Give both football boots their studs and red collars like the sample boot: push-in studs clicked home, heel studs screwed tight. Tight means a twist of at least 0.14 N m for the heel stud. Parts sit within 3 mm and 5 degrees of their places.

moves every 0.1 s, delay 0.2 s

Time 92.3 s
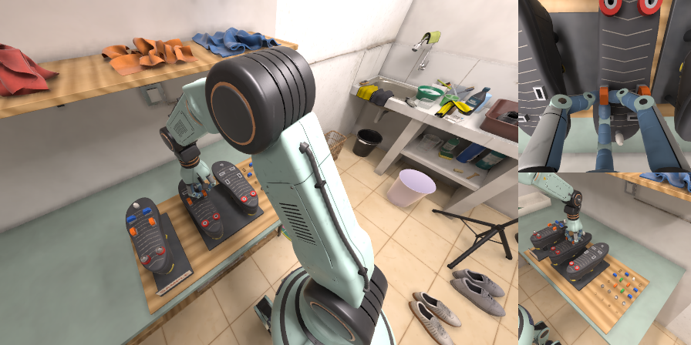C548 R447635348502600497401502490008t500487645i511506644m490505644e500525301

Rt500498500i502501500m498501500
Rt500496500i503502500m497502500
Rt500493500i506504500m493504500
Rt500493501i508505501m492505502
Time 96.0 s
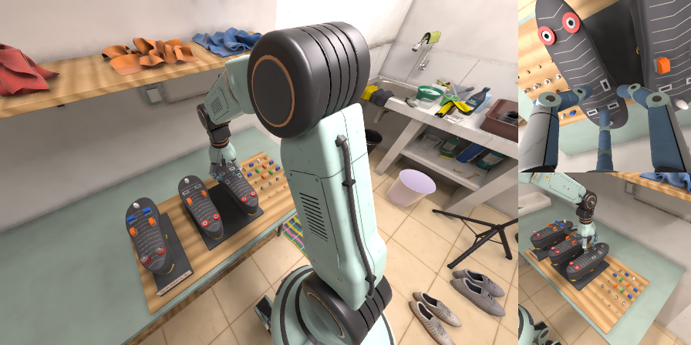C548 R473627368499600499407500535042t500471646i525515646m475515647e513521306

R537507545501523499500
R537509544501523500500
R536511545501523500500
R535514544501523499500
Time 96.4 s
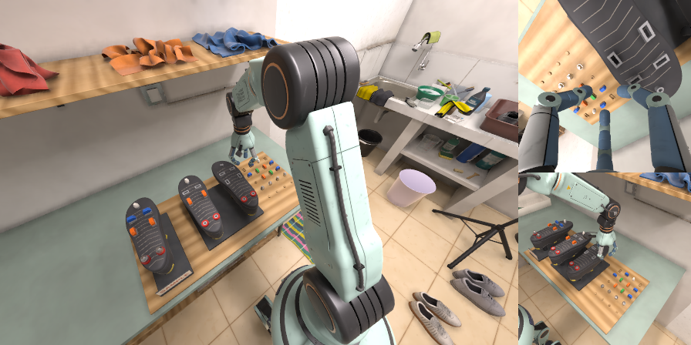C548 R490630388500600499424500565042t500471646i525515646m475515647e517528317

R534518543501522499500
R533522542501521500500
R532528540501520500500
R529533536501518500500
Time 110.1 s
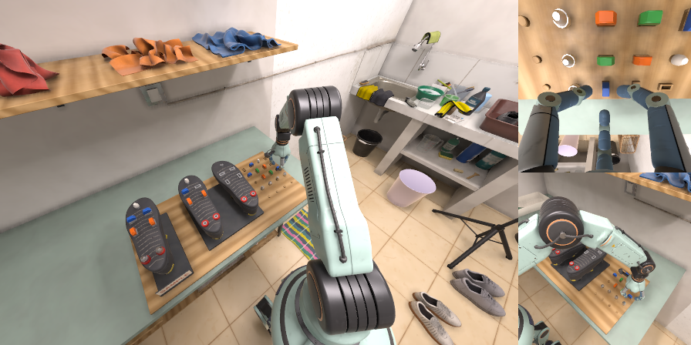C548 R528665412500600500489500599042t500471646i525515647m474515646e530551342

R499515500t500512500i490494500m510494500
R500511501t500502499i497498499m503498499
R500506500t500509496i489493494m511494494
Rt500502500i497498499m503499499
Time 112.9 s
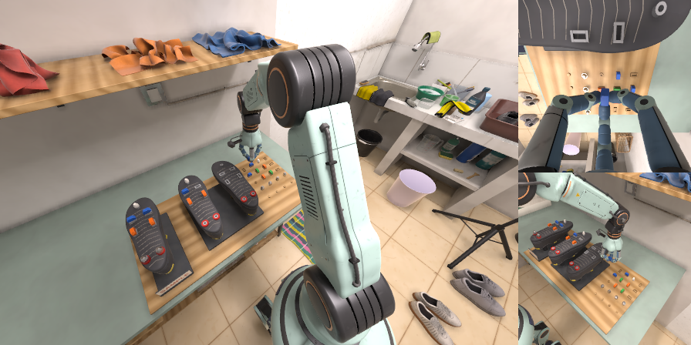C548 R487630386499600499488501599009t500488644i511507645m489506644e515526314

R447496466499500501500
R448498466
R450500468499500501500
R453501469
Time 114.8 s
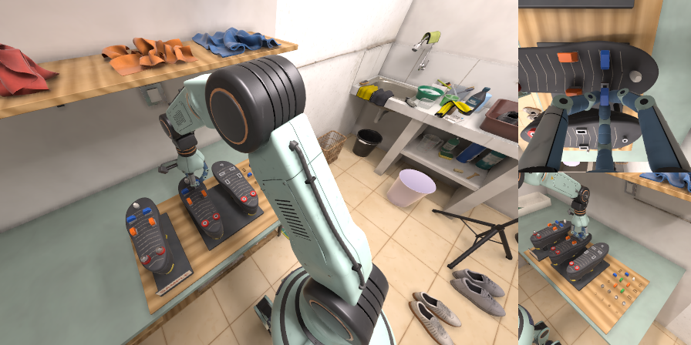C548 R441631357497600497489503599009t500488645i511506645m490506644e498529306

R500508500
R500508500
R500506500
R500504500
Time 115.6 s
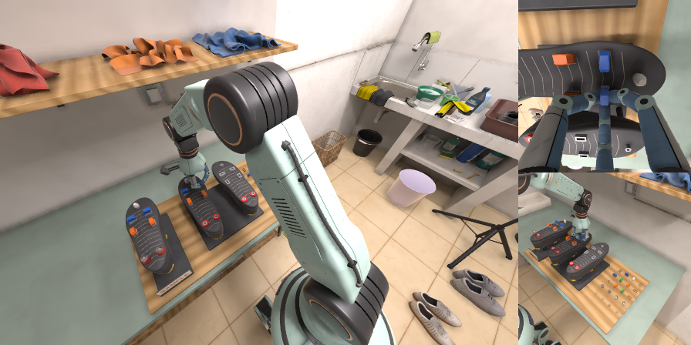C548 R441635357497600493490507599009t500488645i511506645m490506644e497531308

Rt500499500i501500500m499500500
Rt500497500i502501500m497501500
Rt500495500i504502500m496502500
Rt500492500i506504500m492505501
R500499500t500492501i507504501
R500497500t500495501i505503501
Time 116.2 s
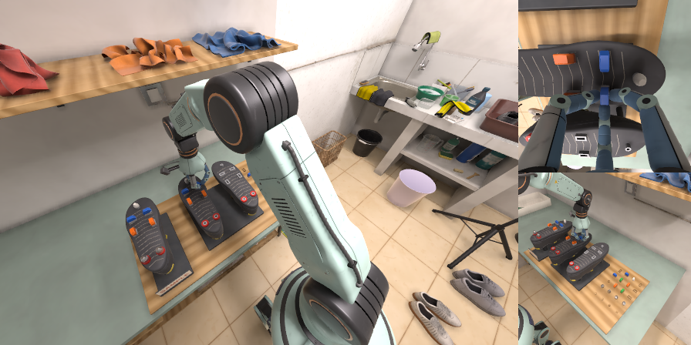C548 R441635357497600493490507599017t500483645i515508645m486508645e497531308

R499493499t500498501m497501501
R497490498501500499500
R492488493504500498500
R488488490505500498500
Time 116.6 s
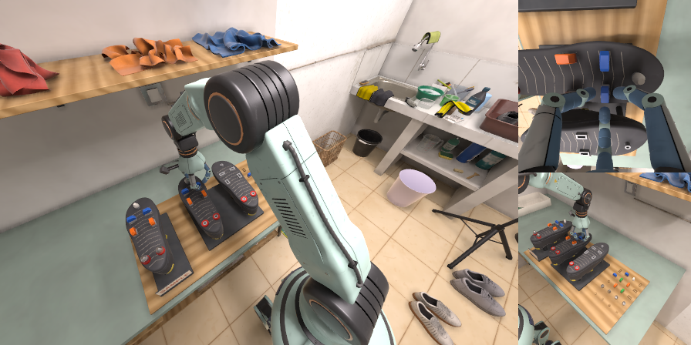C548 R440633357497600493490507599031t500476646i520512646m480511646e497530307

R487493489504500499500m500501500
R489500491502500499500
R494505496
R498508499
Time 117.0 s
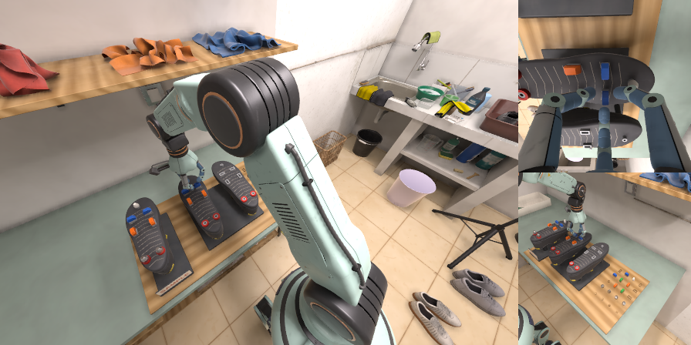C548 R436629353500600499490501600031t500476646i521512646m480512646e495529303

R500510500
R500511500
R499510499500500500500m498501502
R499508499m496502504
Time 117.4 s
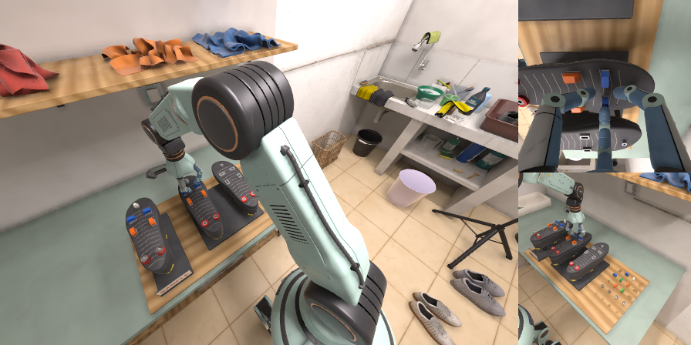C548 R434631353500600500490500600030t500476646i521512646m482511644e494530304

R499501499m495503505
R499495499m494503506
R500496499m494503505
hold
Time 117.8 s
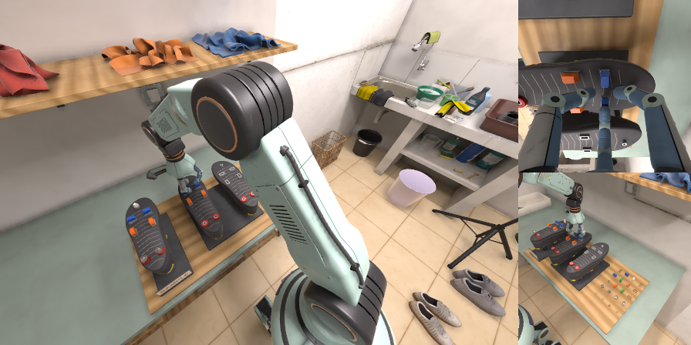C548 R434631353501600500490500600030t500476646i521512646m481511646e494529303

hold
Rm497501501
hold
R500500501m497501500
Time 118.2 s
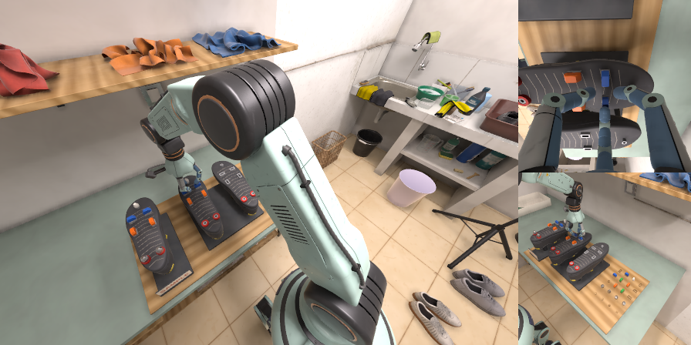C548 R435630352500600500490500600032t500476646i521512646m479513648e495529303

R500497501
R500495501500500501500m498500499
R500494500m501499498
R500495500m503499498
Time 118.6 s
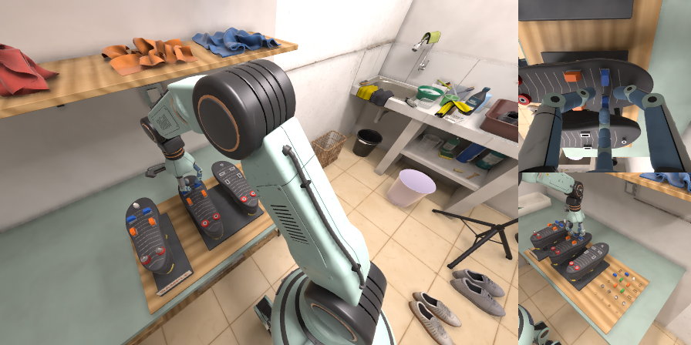C548 R435629353500600500490500600034t500476646i521512646m476513648e495528303

Rm502499499
hold
Rm501500500
hold
hold
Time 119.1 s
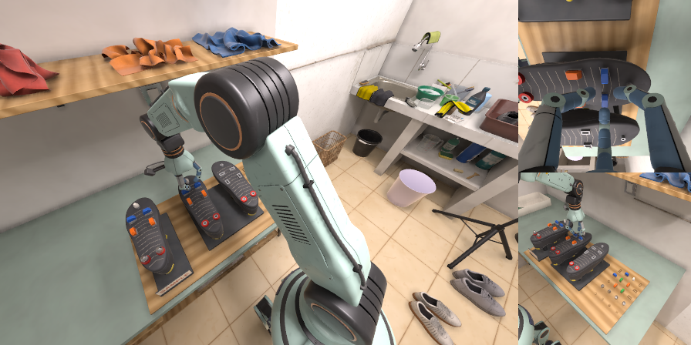C548 R435628353500600500490500600032t500476646i521512646m479512646e496528303

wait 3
R502496502t500495500i505503500m496502500
R506494504
R513499508500499499500
R517505512
R512508509
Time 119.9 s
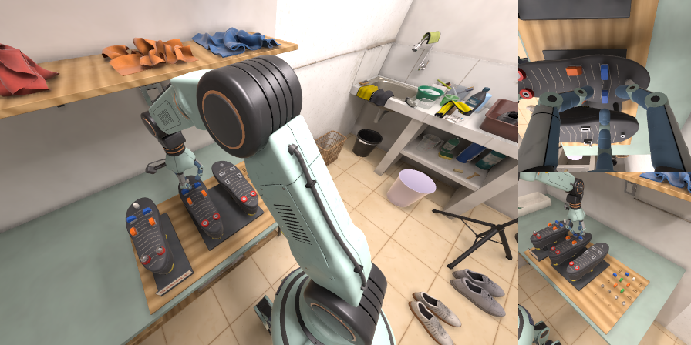C548 R437626355500600500490500599041t500472646i525514646m476514646e497527303

R504507503
R500504501
hold
hold
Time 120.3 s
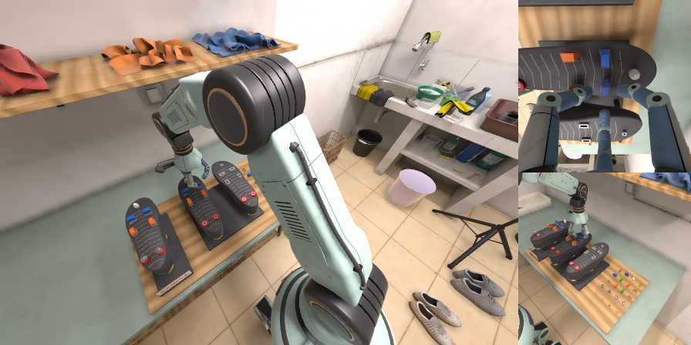C548 R441629357500600500489500599042t500471646i526515646m475514646e498528304

hold
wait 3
R500507499500500499500t500511500i491495500m510494500
R500514499t500512500
R500514499t500512500i490495500m510494500
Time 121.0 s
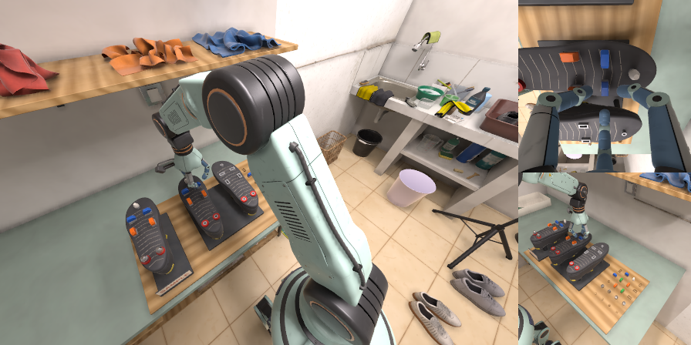C548 R441630357501600500489500599038t500473647i524514646m477513647e497528305

R500510499500501500500t500505500i492495500m505497500
R500506500t500504500i496498500m504498500
Ri496498500
Rt500505498i495497497m506496497
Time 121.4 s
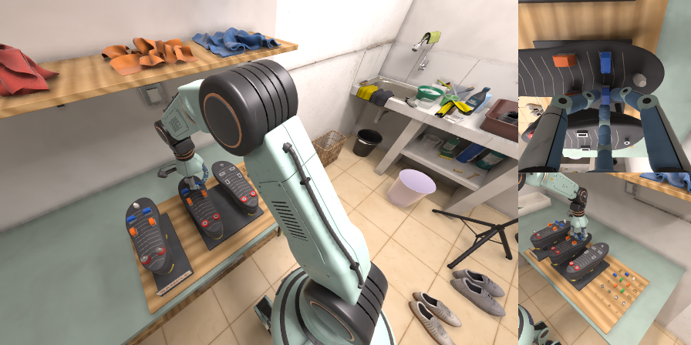C548 R440635357501600500490500600016t500485647i514508647m486508647e496530306

Rt500510495i487493493m513492492
R500500499t500509495i488493493
Rt500509495m512493493
Rt500510496i487492493m514493493
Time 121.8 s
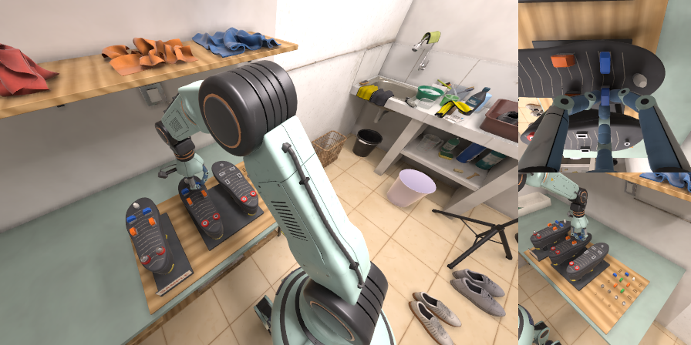C548 R441635357501600500490500600011t500488646i512508646m488507646e496530306

Rt500512494i484489490m517491490
R500498500i483489489m517490489
R500495500
R500492499i484490490m516491490
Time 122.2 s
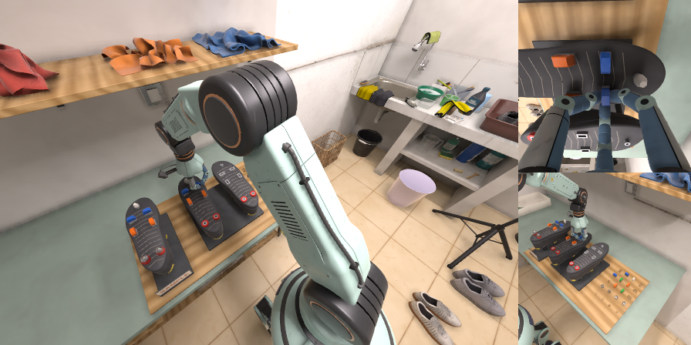C548 R441635357501600500490500600010t500489646i512508646m489507646e496530305

R500490500t500511494i485490491m515492491
R500493501500499500500m514492492
Rt500510494i486491491
R499500501500499501500t500510495i486491492m513493493
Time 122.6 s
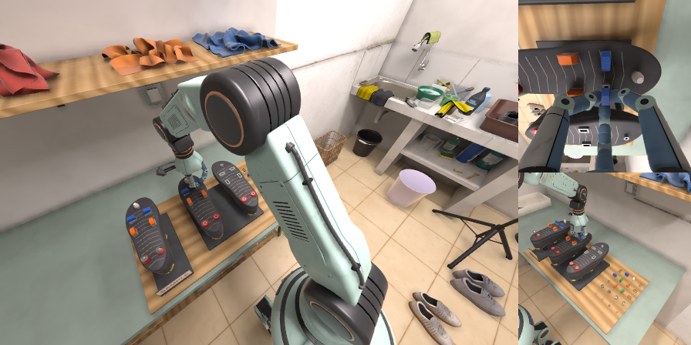C548 R441631357501600500490500599010t500488646i512507646m489506645e497528305

R499501501
Rt500511494i485491491m515492491
hold
Ri486491491m514493492
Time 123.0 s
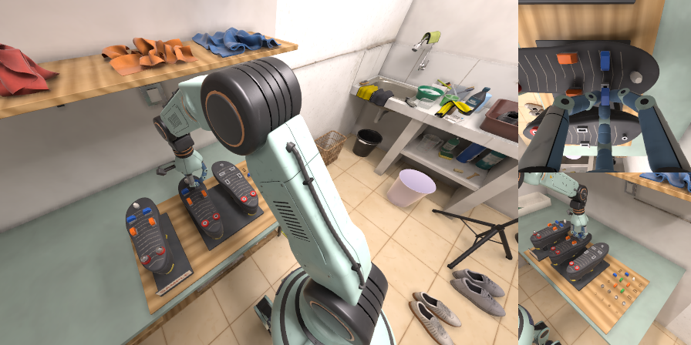C548 R440632357501600500489500599010t500488646i512507646m489506646e497529305

hold
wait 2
Ri485490490m515492491
hold
hold
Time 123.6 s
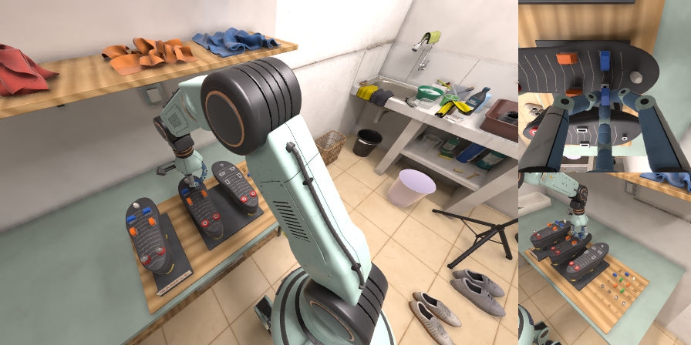C548 R440632357501600500489500599010t500488645i512507646m489506646e497529305

R501501500
R502503500500501500500t500512494i484490490m516492491
R501505500
R500506499500501500500t500513493m516491490
R500507499
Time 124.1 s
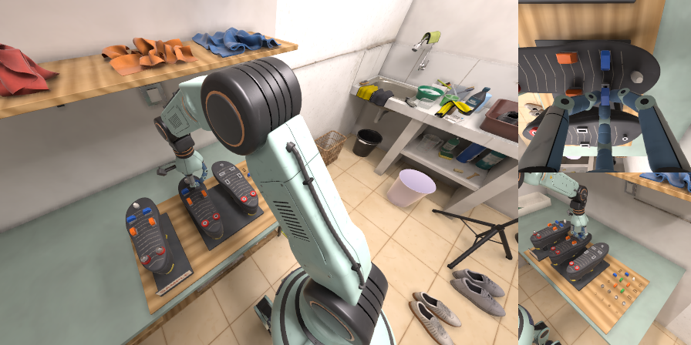C548 R441632357500600500489500599010t500488645i512507645m489506646e497529305

R500506500
hold
R500501500t500512494m515492491
hold
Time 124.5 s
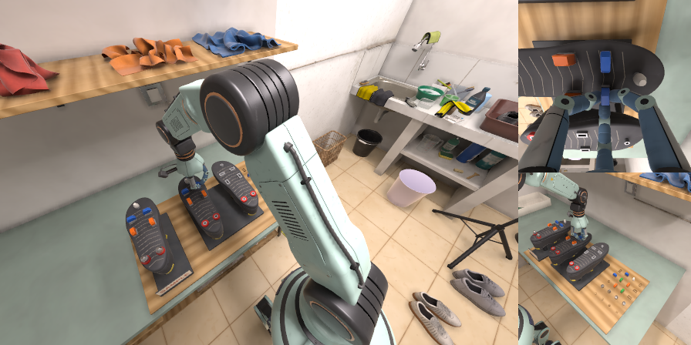C548 R441635357501600500490500600010t500488645i512507645m489506646e496529306

hold
Rt500506497i492495496m508496496
R500499500t500500499i499500500m501500500
Rt500498500i502501500m498501500
R500499500t500496500i503502500m497502500
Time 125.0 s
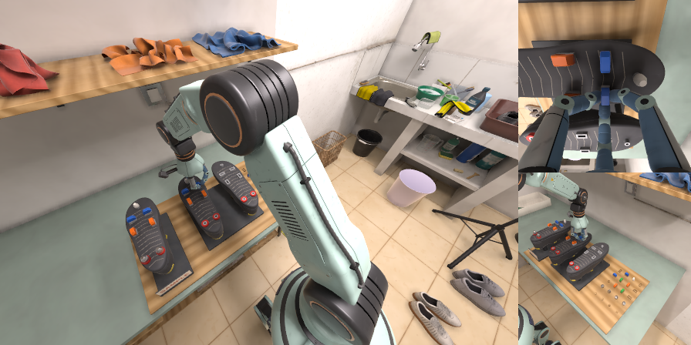C548 R441635357501600500490500600011t500487646i513508646m489507646e496529306

R500499500t500491501i507504500m492505500
R500498500t500490500i508505500m492505500
R499494499t500493500i505502500
R498491498t500497500
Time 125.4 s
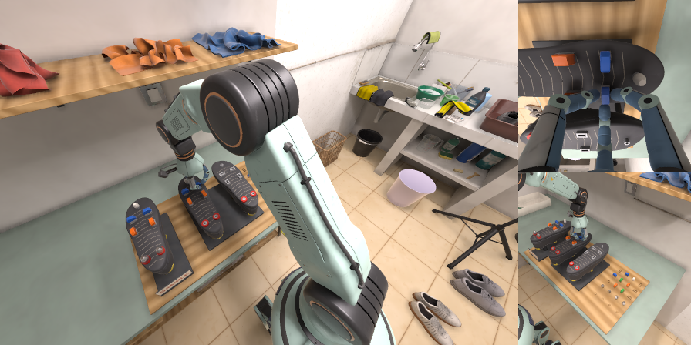C548 R441634357500600500490500600026t500479646i519511646m482510646e496529305

R493489494m499500501
R488489491500500501500
R487494491
R489500492i500500501
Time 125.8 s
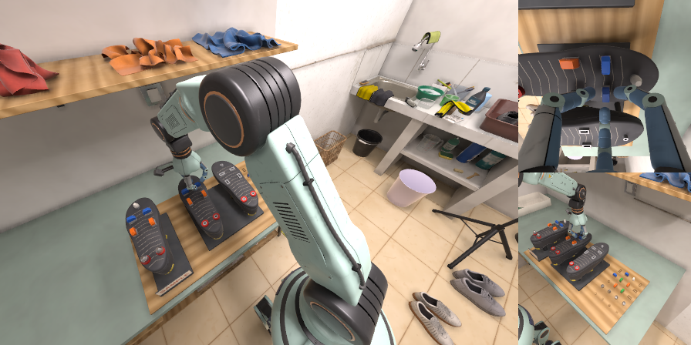C548 R438630354500600500490500600032t500476646i521512646m479512647e497528303

R494505496
R498509499
R500510500
R500512499m498502501
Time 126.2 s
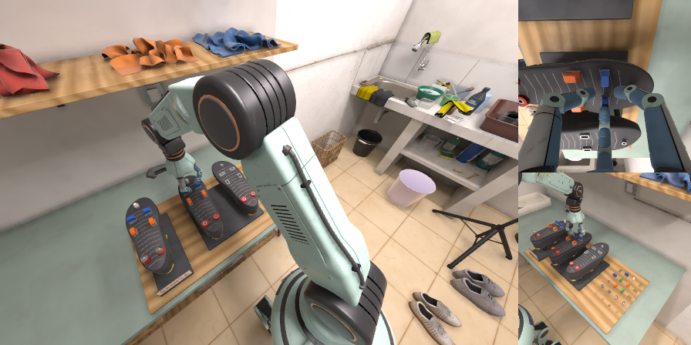C548 R435631353500600500490500600031t500476646i521512647m481511646e495529303

R499512499
R498510499m496503503
R498503499m496503505
R499497499m496503505
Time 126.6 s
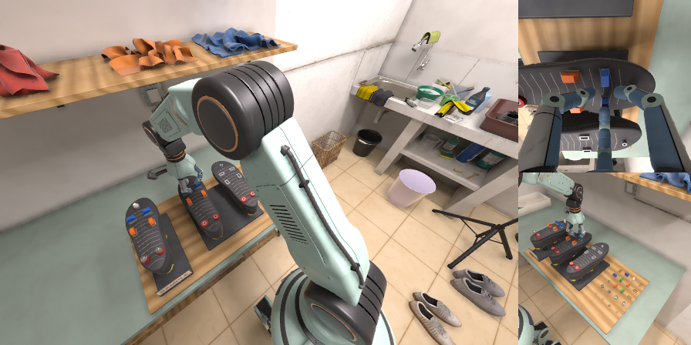C548 R435632353500600501490499600031t500476646i521512647m481511643e494529304

R499497499m496503504
R500499500m496502503
hold
Rm498501501
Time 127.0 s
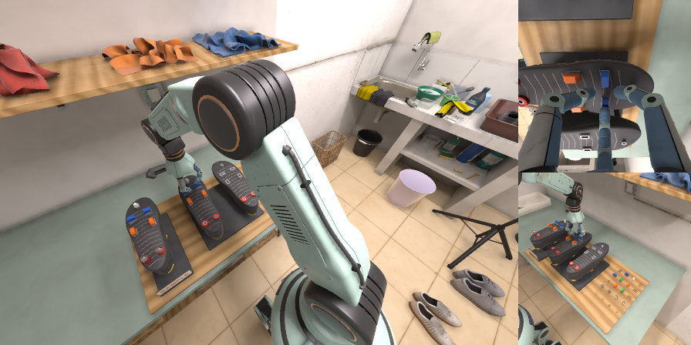C548 R435630352500600500490500600033t500476646i521512647m479513648e495529303

R500500500t500495501i504503500m493504501
R500498500t500495500m492504500
R501495501t500496500m492504500
R505493506m499501499
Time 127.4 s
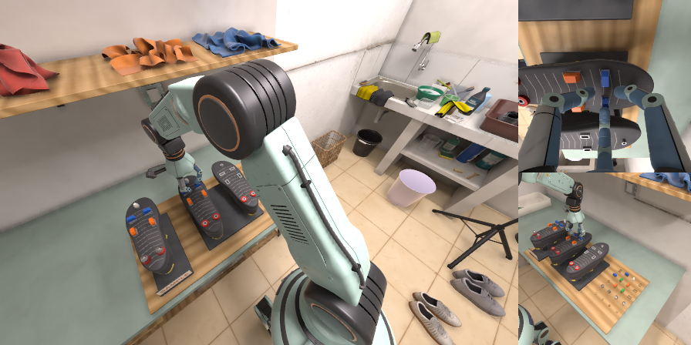C548 R435630352500600500490500600040t500472647i524514647m474515648e495529303

R511493513m502499498
R519495522
R526498531m502499499
R534500540
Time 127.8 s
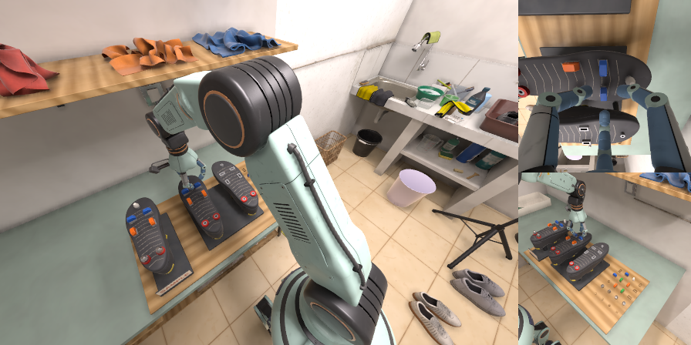C548 R440627358499600500490500600043t500471646i525515647m474515647e498528304

R539501545
R540502546
R540504547
R540507546501499499500
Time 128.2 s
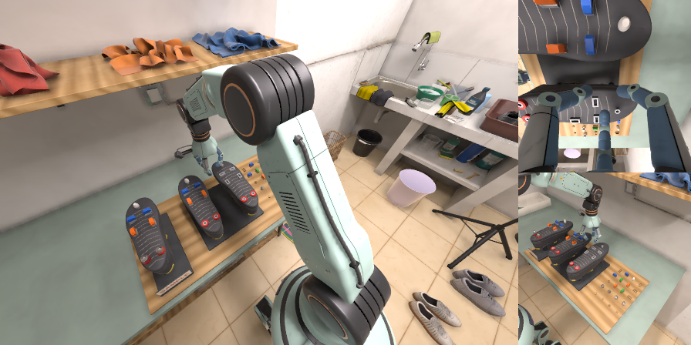C548 R456627377499600499490501600042t500471646i525515647m474515646e503530312

R540508546
R540511546
R539513545
R539518545
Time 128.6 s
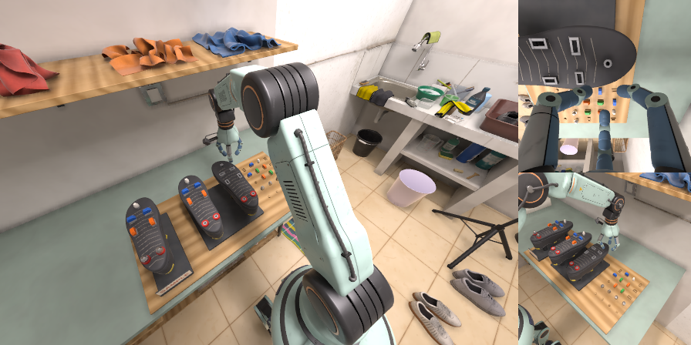C548 R474631397500600500489500599042t500471646i525515647m474515646e509536324

R538523544
R535529541
R532535537
R526542530
